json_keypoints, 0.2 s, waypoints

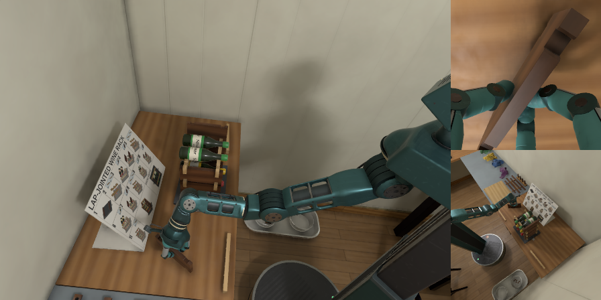R 417 495 60, 0 0 -100, 25 -97 0, 6, tips 0 -22 153, 6 3 148, -5 3 152. Base. Camera 22 707 1026, 50 -50 -71, -63 -77 10
{"arm": {"points": [416.2, 494.9, 180.3, 413.4, 507.8, 60.3, 420.1, 482.4, 60.3], "thumb": [0.0, -21.7, 152.6], "index": [5.8, 3.4, 148.0], "middle": [-5.0, 2.9, 151.6]}, "base": [0.0, 0.0, 0.000]}

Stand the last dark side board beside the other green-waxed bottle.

{"arm": {"points": [416.2, 494.8, 181.6, 410.0, 520.8, 61.6, 423.5, 469.4, 61.6], "thumb": [0.0, 12.6, 131.0], "index": [-24.0, -13.6, 119.6], "middle": [30.3, -17.4, 113.4]}, "base": [-0.6, 0.0, 0.001]}
